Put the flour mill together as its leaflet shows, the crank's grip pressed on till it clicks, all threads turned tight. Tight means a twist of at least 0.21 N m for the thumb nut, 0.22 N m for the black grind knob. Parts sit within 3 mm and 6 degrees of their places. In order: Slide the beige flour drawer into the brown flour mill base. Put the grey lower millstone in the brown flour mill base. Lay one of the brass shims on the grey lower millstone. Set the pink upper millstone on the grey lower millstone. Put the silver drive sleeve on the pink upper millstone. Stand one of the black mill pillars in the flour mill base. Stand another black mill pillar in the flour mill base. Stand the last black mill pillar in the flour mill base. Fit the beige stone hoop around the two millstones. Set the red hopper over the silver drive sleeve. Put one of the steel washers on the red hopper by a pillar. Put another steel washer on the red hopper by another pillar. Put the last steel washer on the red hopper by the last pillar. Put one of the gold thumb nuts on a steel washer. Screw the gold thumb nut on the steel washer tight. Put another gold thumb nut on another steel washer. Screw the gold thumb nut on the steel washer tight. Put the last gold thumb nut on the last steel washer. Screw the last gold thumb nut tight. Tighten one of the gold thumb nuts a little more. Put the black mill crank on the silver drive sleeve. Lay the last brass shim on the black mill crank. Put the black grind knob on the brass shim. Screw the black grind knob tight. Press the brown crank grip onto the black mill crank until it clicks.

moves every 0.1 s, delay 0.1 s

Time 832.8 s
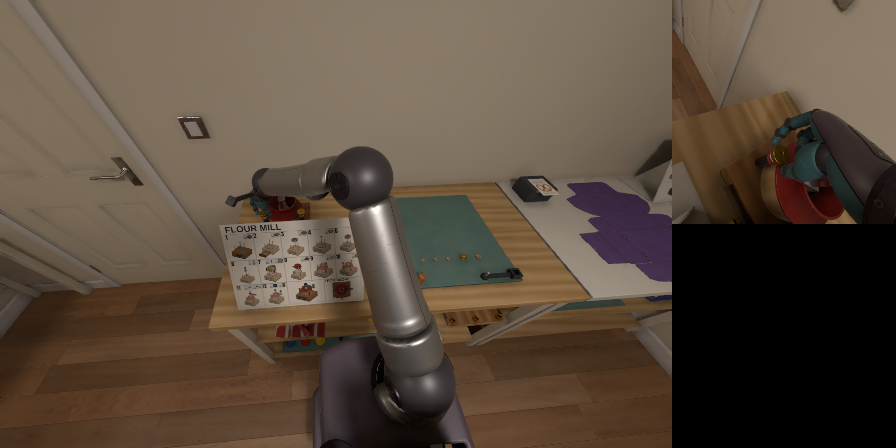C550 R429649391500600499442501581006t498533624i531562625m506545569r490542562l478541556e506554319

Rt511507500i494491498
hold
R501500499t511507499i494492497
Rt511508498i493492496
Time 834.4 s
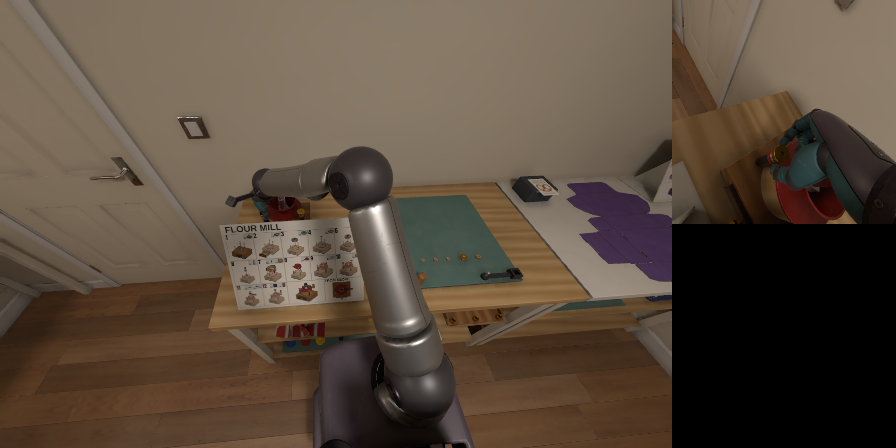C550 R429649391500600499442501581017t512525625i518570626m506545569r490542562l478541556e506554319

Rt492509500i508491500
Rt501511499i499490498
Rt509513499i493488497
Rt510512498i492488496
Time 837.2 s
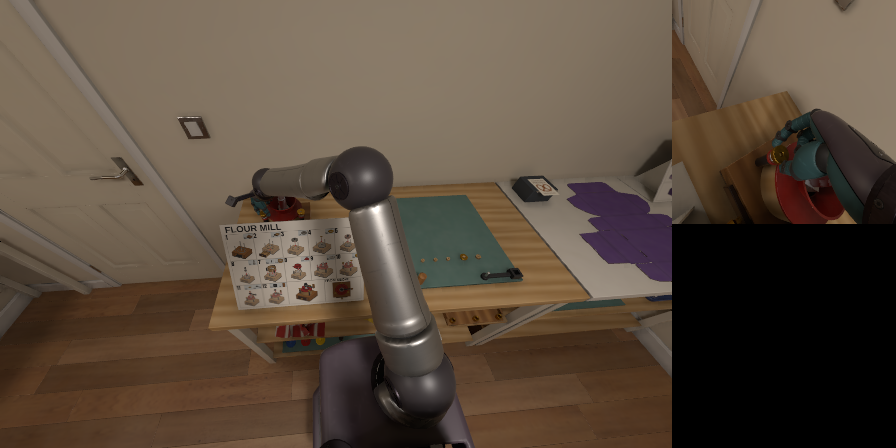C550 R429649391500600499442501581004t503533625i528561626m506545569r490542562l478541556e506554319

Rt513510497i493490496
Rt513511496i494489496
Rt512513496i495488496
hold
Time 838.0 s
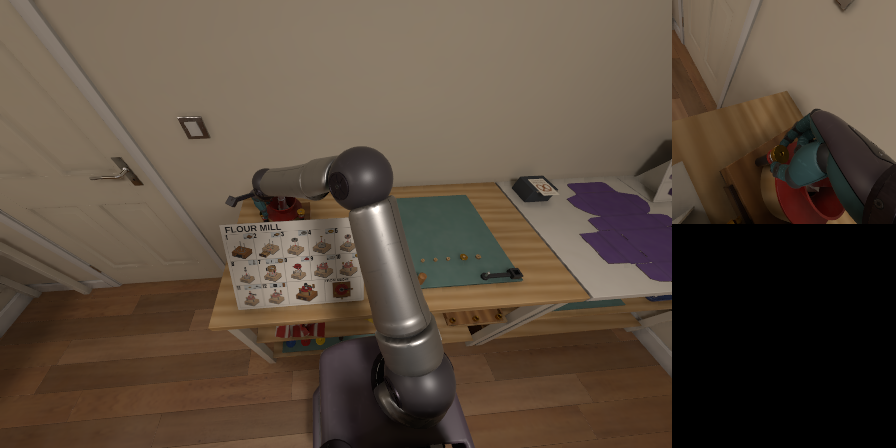C550 R429649391500600499442501581014t516527625i515568626m506545569r490542562l478541556e506554319

Rt488501500i510499500
Rt484506500i516495500
Rt485508500i514492500
Rt494510499i507491499
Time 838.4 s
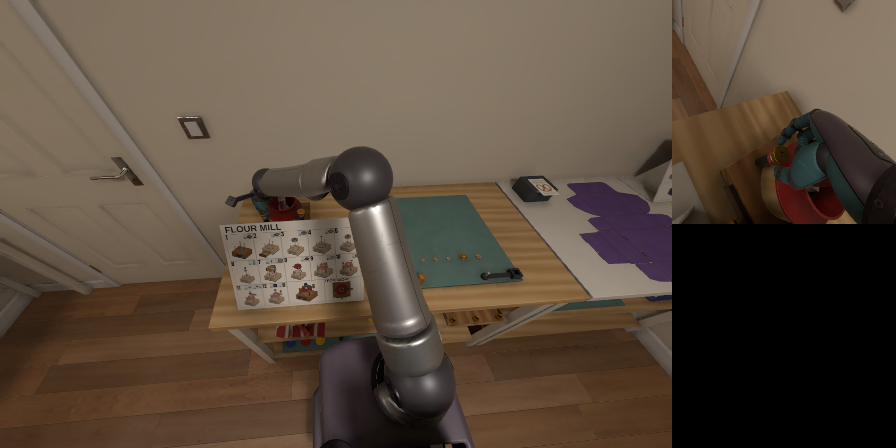C550 R429649391500600499442501581015t505526625i525568626m506545569r490542562l478541556e506554319

Rt504511499i498489498
Rt510513499i493487497
Rt511508500i493491498
Rt511507500
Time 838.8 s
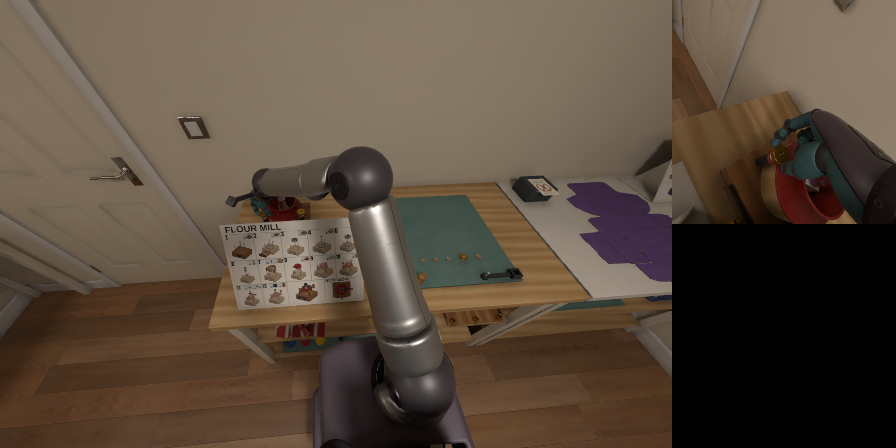C550 R429649391500600499442501581001t500536624i530559625m506545569r490542562l478541556e506554319

Rt511507499i494492497
Rt512508498i494492496
Rt512509497i493492496
Rt512510497i493491496
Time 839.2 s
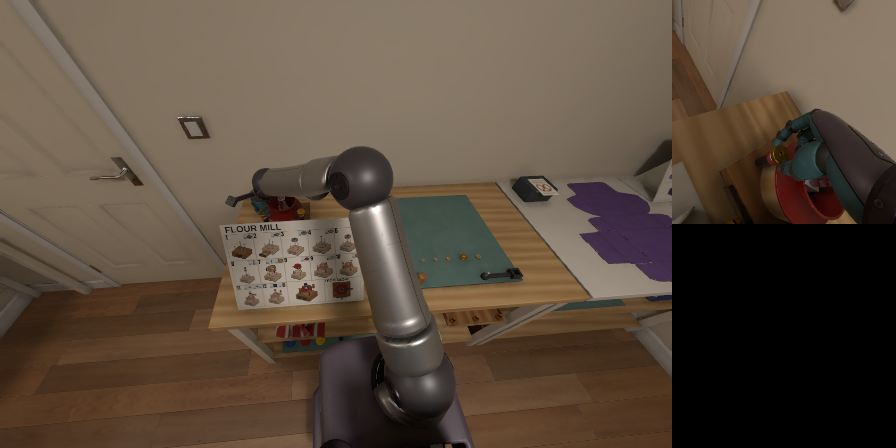C550 R429649391500600499442501581005t504533625i527561626m506545569r490542562l478541556e506554319

Rt512511496i493490496
Rt511512496i494489496
Rt510513496
Rt504500499i497501500
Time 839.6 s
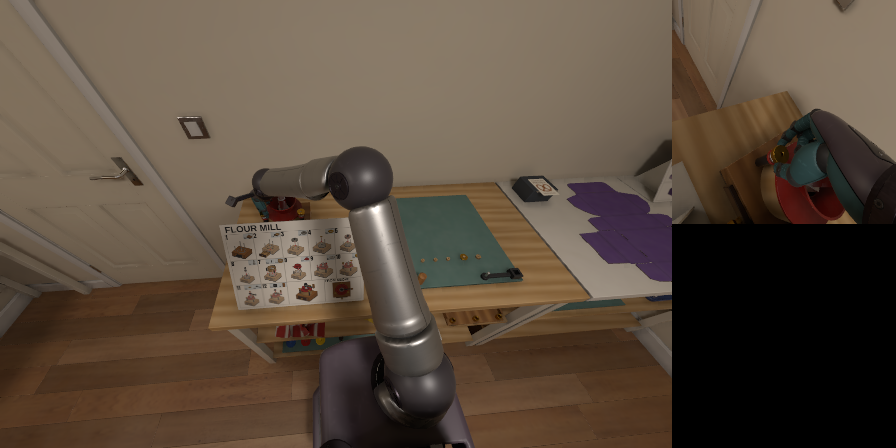C550 R429649391500600499442501581011t512529625i518565625m506545569r490542562l478541556e506554319

Rt502497499i499503500
Rt501496499i499505500
Rt498497500i502503500
Rt491499500i508501500
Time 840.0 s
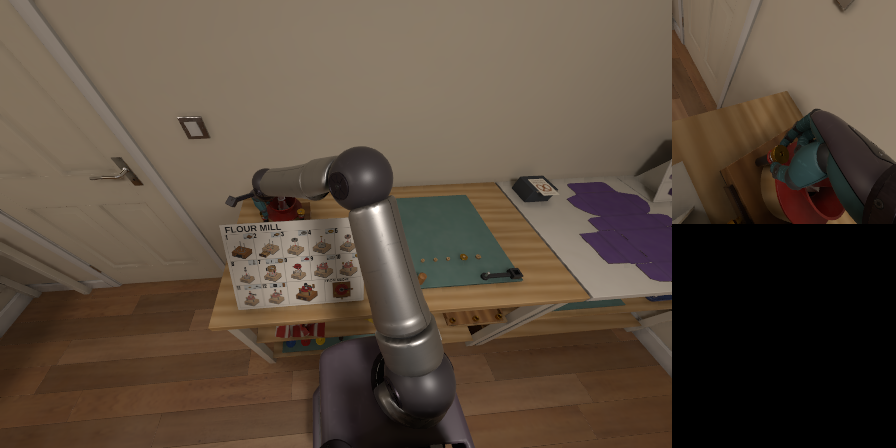C550 R429649391500600499442501581015t516527624i515568625m506545569r490542562l478541556e506554319

Rt485504500i514496500
Rt484508500i515493500
Rt490509500i509492500
Rt500510500i501490499
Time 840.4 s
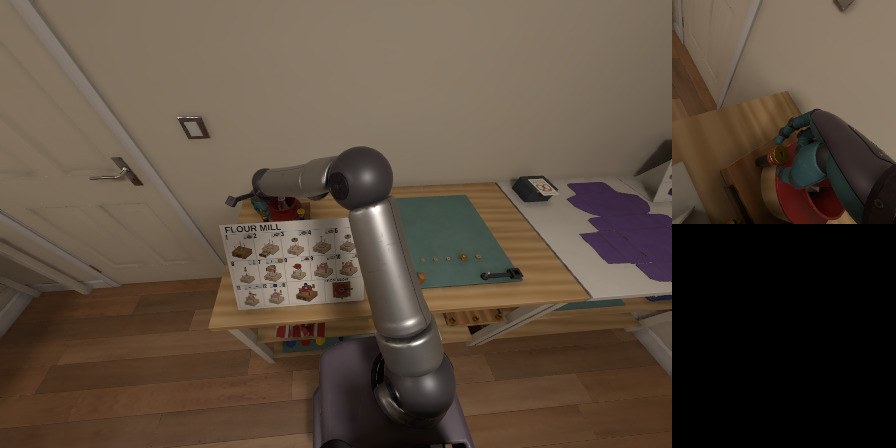C550 R429649391500600499442501581013t502528624i528567626m506545569r490542562l478541556e506554319

Rt508512499i495488497
Rt511512499i493487497
Rt511508499i494491497
Rt511507499i494491497
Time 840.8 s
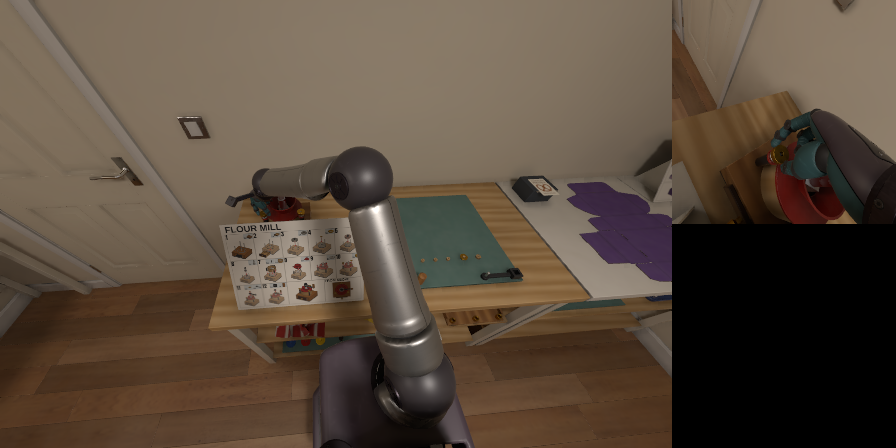C550 R429649391500600499442501581002t501535625i530559626m506545569r490542562l478541556e506554319

Rt512507498i494492496
Rt512508498i493492496
Rt513509497i492491496
Rt513510497i492490496
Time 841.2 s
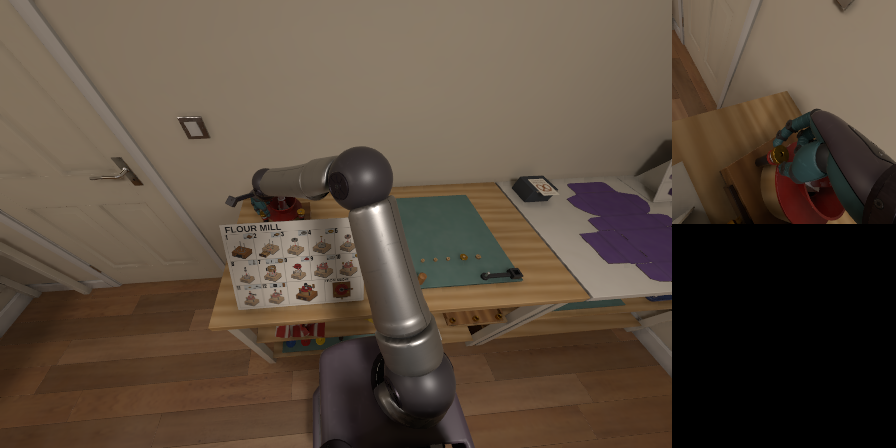C550 R429649391500600499442501581006t504532624i526562626m506545569r490542562l478541556e506554319

Rt513512496i494489496
Ri496488496
Rt509514496
Rt504499500i498501500
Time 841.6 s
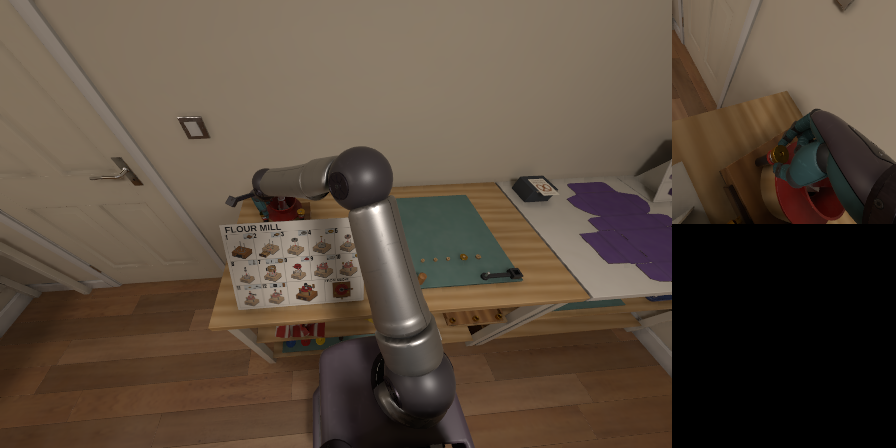C550 R429649391500600499442501581012t512529625i517566626m506545569r490542562l478541556e506554319

Rt503496500i499504500
Rt500496500i500504500
Rt494498500i505502500
Rt487502500i512498500
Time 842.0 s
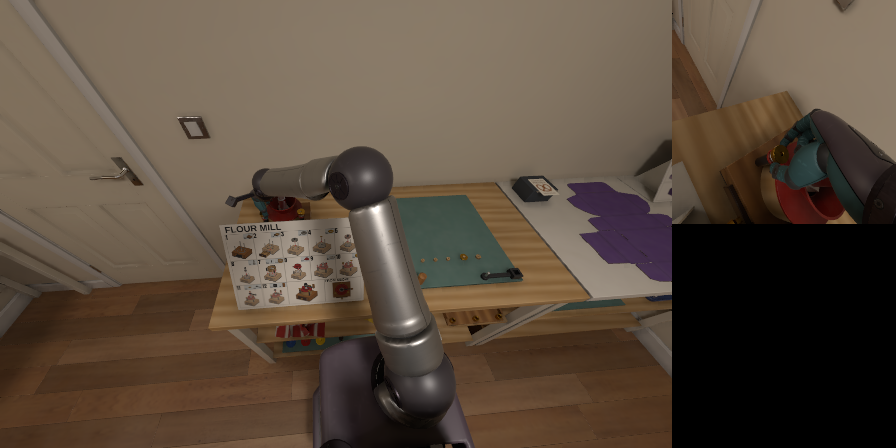C550 R429649391500600499442501581017t516525625i515570626m506545569r490542562l478541556e506554319

Rt483507500i515494500
Rt487509499i512492499
Rt496510499i504491499
Rt506512499i497489498
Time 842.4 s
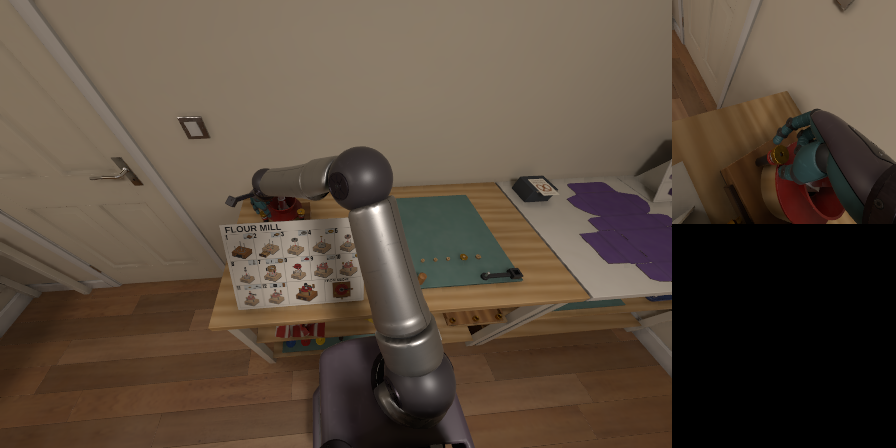C550 R429649391500600499442501581010t499530625i530565626m506545569r490542562l478541556e506554319

Rt510512499i493487497
Rt511507500i494491498
hold
Rt511507499i494492497
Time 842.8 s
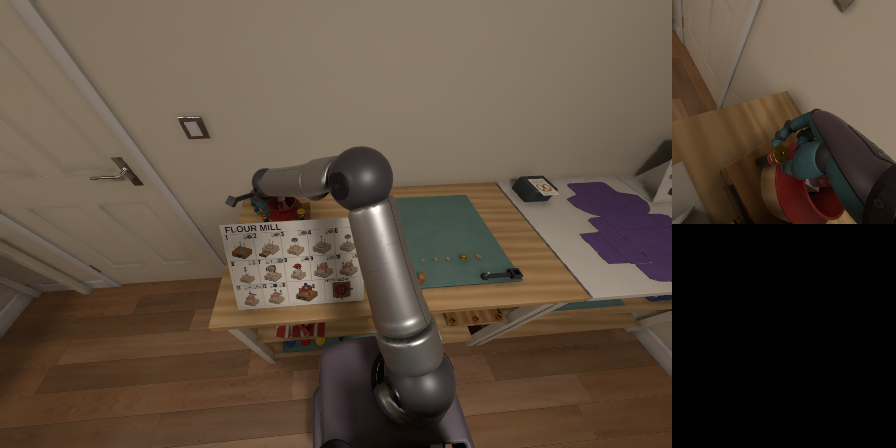C550 R429649391500600499442501581002t501535625i529559626m506545569r490542562l478541556e506554319

Rt512508498i494492496
Rt513508497i493492496
Rt513509497i493491496
Rt513511496i493490496
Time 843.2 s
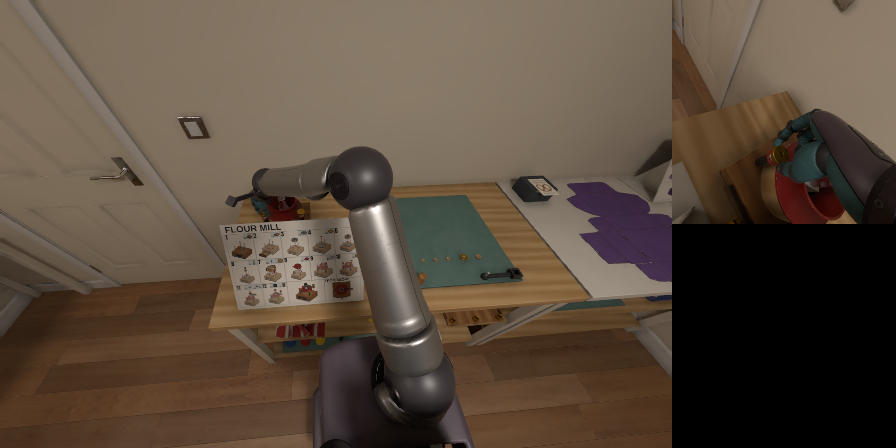C550 R429649391500600499442501581007t505532625i525562626m506545569r490542562l478541556e506554319

Rt511512496i494489496
Rt510513496
Rt504500500i498501500
Rt502497500i499504500
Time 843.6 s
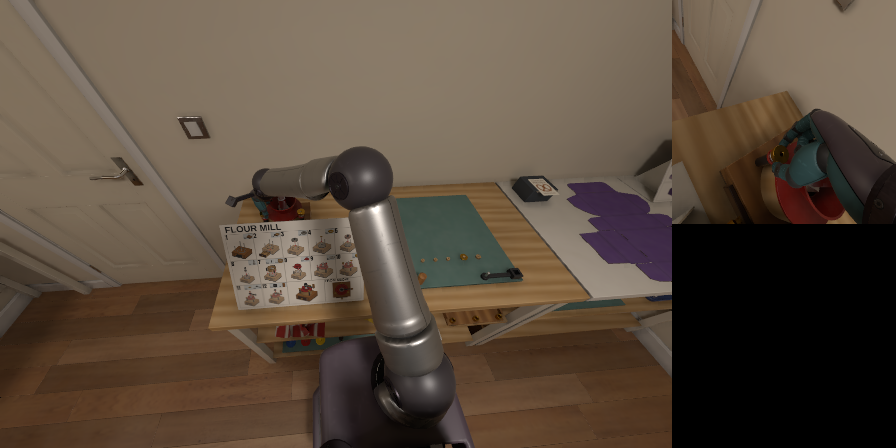C550 R429649391500600499442501581011t514529625i515565625m506545569r490542562l478541556e506554319

Rt501496500i500505500
Rt497497500i503503500
Rt490500500i510500500
Rt484505500i514495500
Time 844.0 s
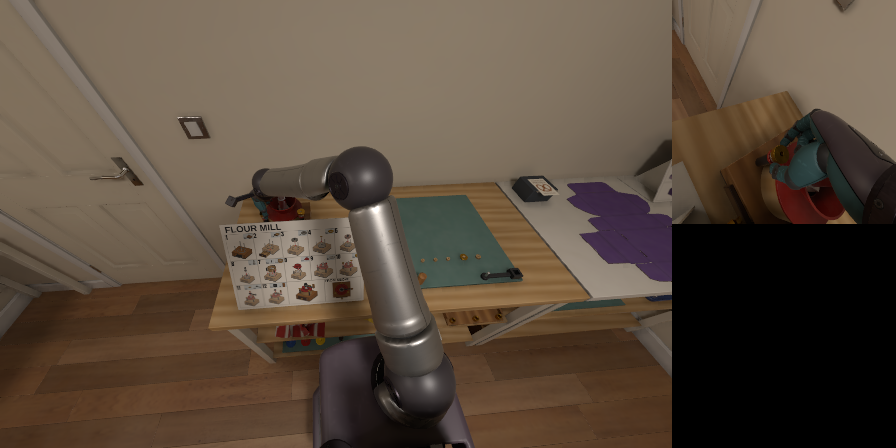C550 R429649391500600499442501581017t516525625i515570625m506545569r490542562l478541556e506554319

Rt484508500i514492500
Rt492509499i508491499
Rt502511499i500490498
Rt509513499i494488497
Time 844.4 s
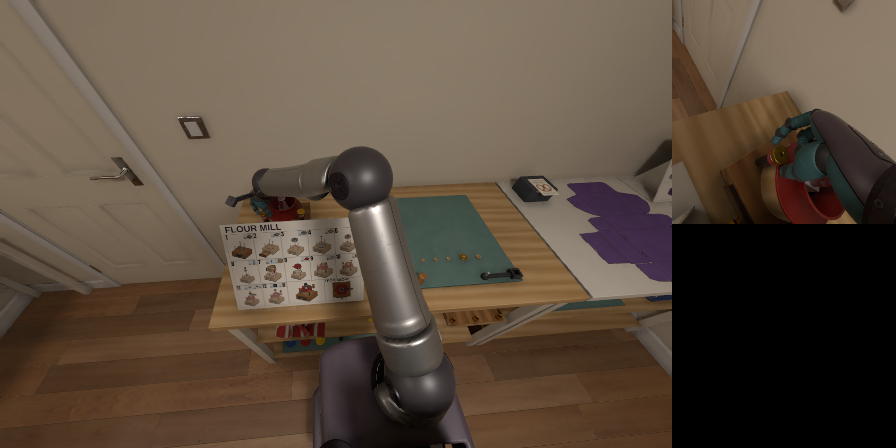C550 R429649391500600499442501581008t498531625i532563625m506545569r490542562l478541556e506554319

Rt510512499i493488497
R501499499t511507500i494492498
Rt512507499i494492497
Rt512507498i493492496
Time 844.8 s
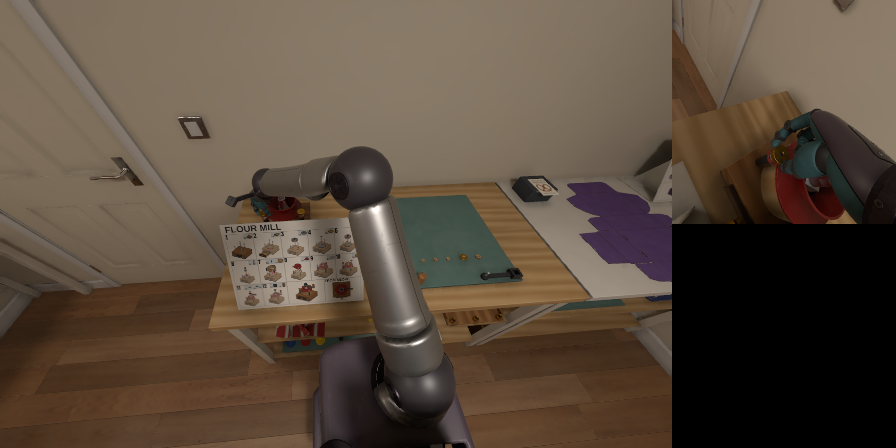C550 R429649391500600499442501581002t501535625i529559625m506545569r490542562l478541556e506554319

Rt512508497i493492496
Rt513510497i493491496
Rt512511496i493490496
Rt511512496i494489496
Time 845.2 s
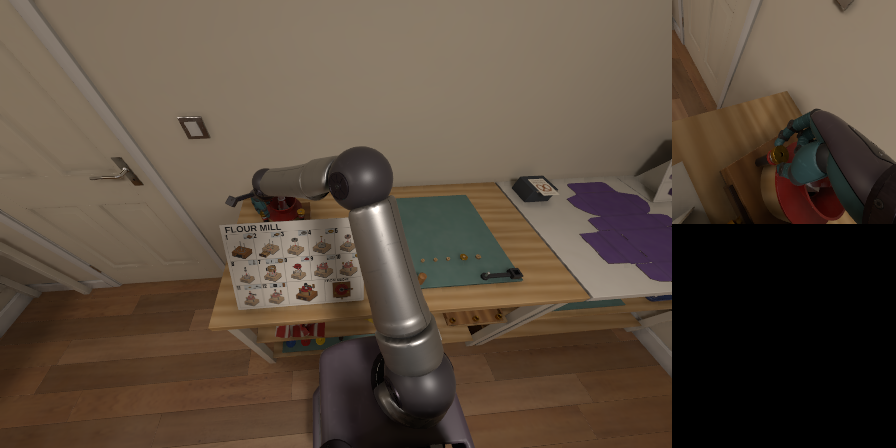C550 R429649391500600499442501581008t507531625i523563625m506545569r490542562l478541556e506554319

Rt510513496i496488497
hold
Rt502498500i498502500
Rt501495500i499505500
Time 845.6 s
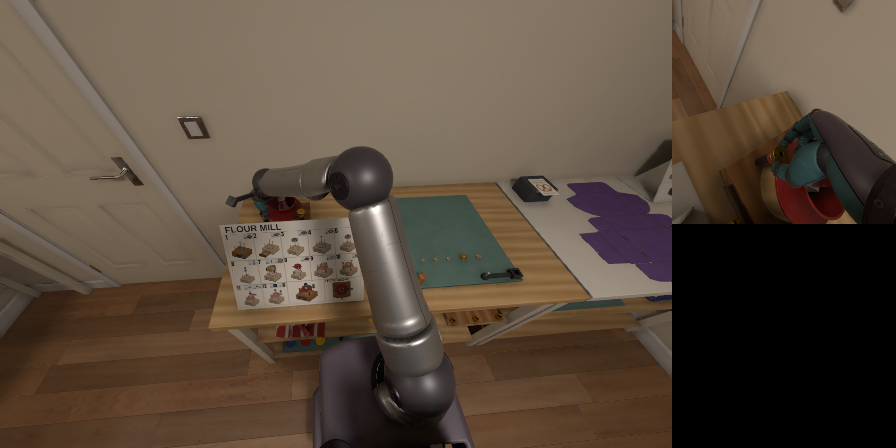C550 R429649391500600499442501581011t516529625i516565626m506545569r490542562l478541556e506554319

Rt499496500i501505500
Rt493498500i507502500
Rt486503500i513497500
Rt483507500i515493500
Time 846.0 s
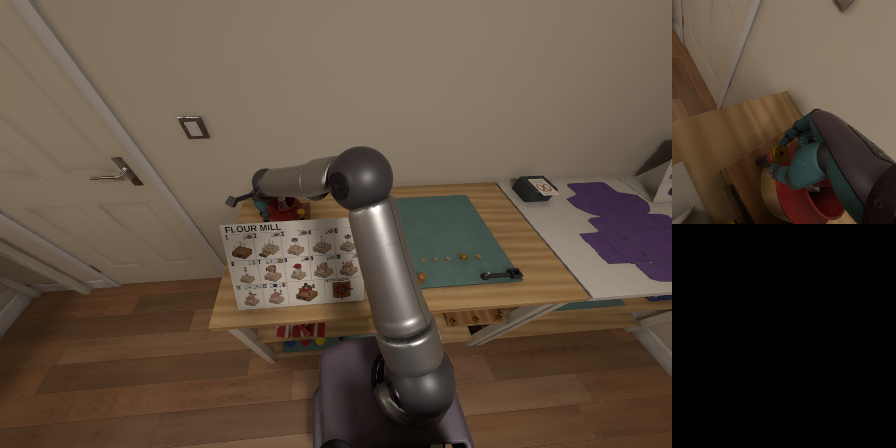C550 R429649391500600499442501581018t514525625i517570626m506545569r490542562l478541556e506554319

Rt488509499i510492499
Rt498510499i503491499
Rt507512499i496488498
Rt510513499i493487497
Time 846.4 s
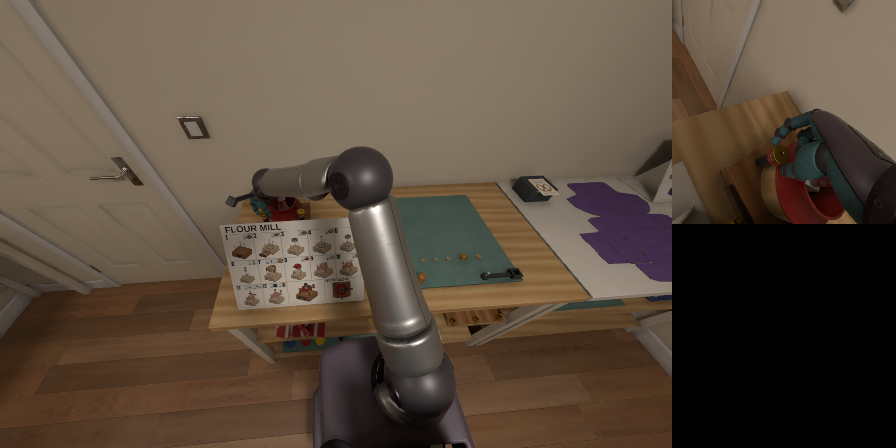C550 R429649391500600499442501581003t499534624i531560625m506545569r490542562l478541556e506554319

Rt511508500i494491497
Ri494492497
Rt512507498i494492496
Rt512508498i493492496
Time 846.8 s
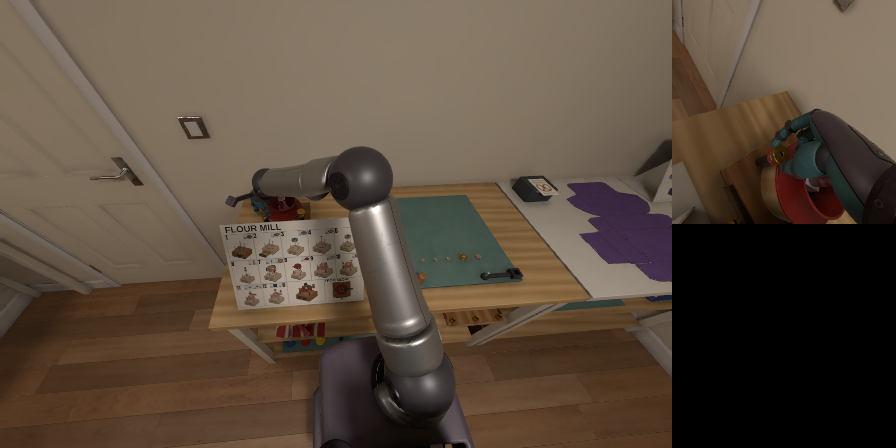C550 R429649391500600499442501581003t502535625i529560626m506545569r490542562l478541556e506554319

Rt513508497i493491496
Rt513510496i493490496
Rt513511496i493489496
Rt512513496i494488496
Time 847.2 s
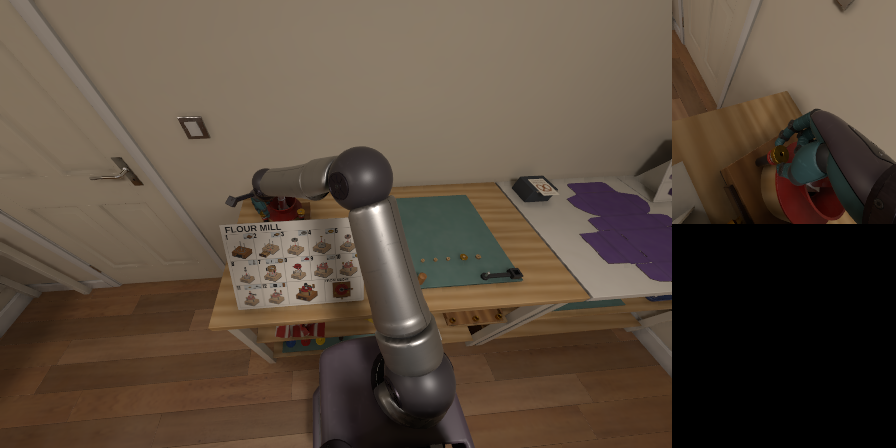C550 R429649391500600499442501581009t507530625i523564626m506545569r490542562l478541556e506554319

hold
Rt504500500i498501500
Rt502497500i499504500
Rt500496500i499504500
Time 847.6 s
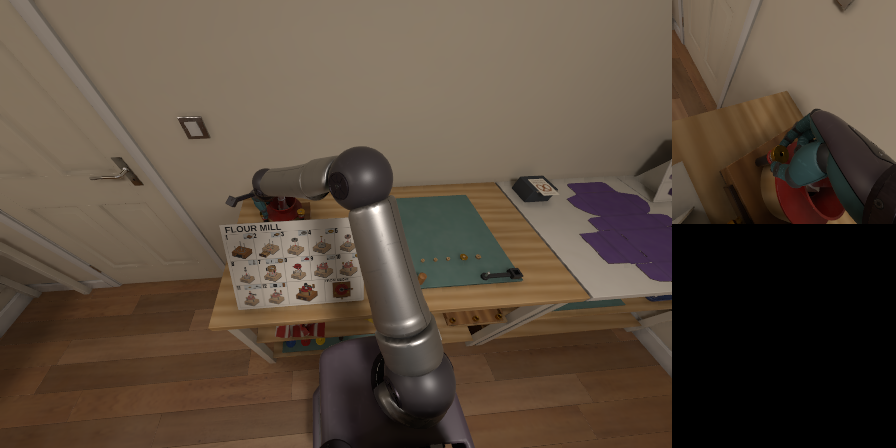C550 R429649391500600499442501581012t516528625i515566625m506545569r490542562l478541556e506554319

Rt495497500i504503500
Rt488501500i511499500
Rt484506500i516494500
Rt485508500i514492500
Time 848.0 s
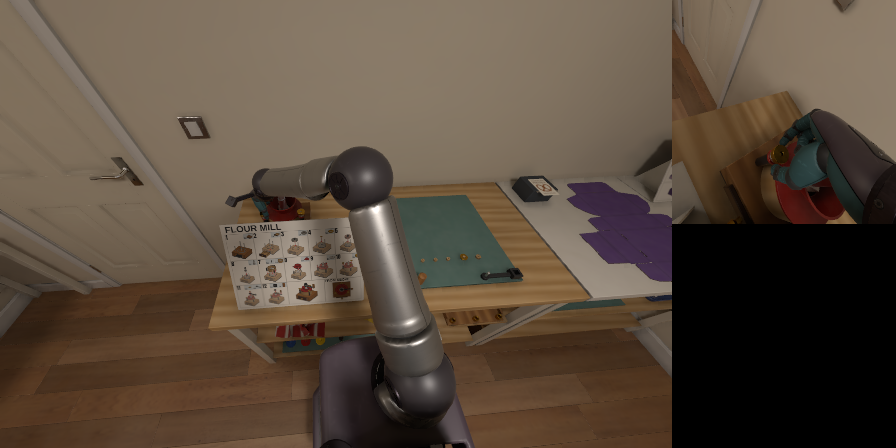C550 R429649391500600499442501581018t511525625i519570626m506545569r490542562l478541556e506554319

Rt494509499i506491499
Rt503511499i497490498
Rt510513499i493487497
Rt512508500i494491498
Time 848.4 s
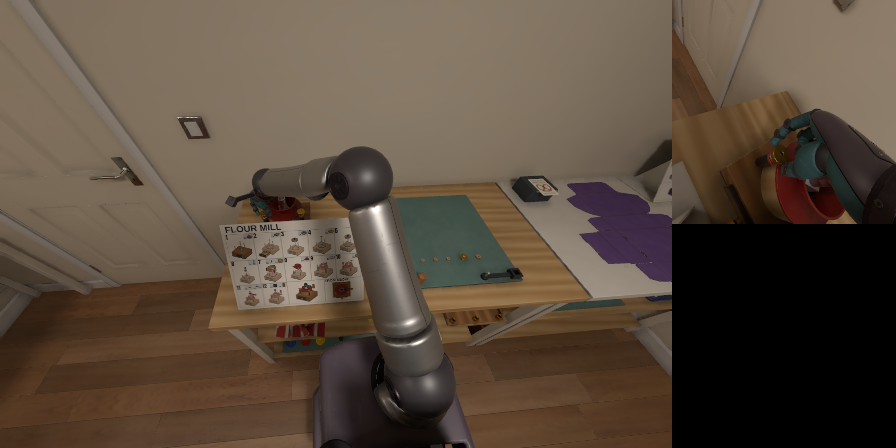C550 R429649391500600499442501581003t499535624i531560625m506545569r490542562l478541556e506554319

hold
Rt511507499i494492497
R501500499t511508498i493492496
Rt512509497i493491496
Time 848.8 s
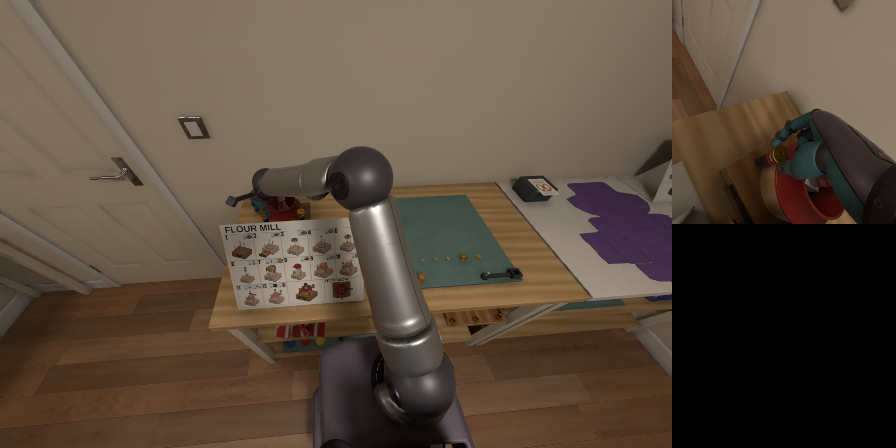C549 R435650391500600499442501582004t503534625i528560626m506545569r490542562l478541556e512555318

Rt512509497i493491496
Rt512511496i493490496
Rt512512496i494489496
hold
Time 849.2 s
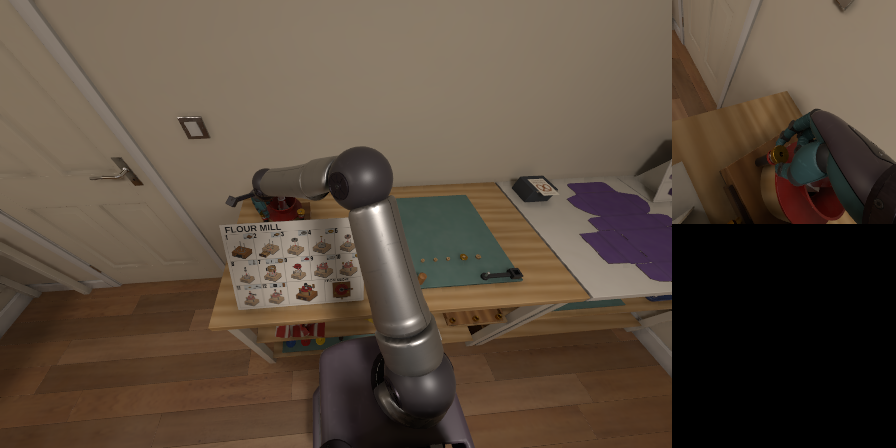C550 R429649391500600499442501581010t509530625i521564626m506545569r490542562l478541556e506554319

Rt504500500i497501500
Rt502497500i498503500
Rt501496500i498505500
Rt498497499i501503499
